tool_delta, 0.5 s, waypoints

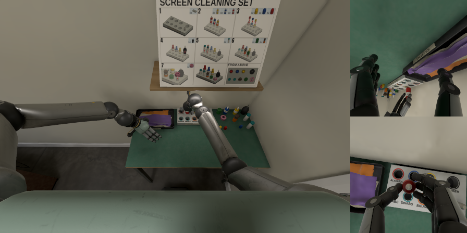R 88 677 552, -6 87 49, 98 -6 21, 25, tips 0 -21 145, 23 16 146, 0 22 147, -23 16 145. L -148 690 389, 39 89 23, -52 1 85, 126, tips 0 75 145, 23 -74 147, 0 -74 147, -23 -74 147. Base. Head 0 54. Camera 784, 0 81 58, 100 0 0

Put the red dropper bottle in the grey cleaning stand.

R527463529503501496486t500504499i500501500m500493498r500501500 L500500500t500500500i500500500m500501500r500500500 B500500500
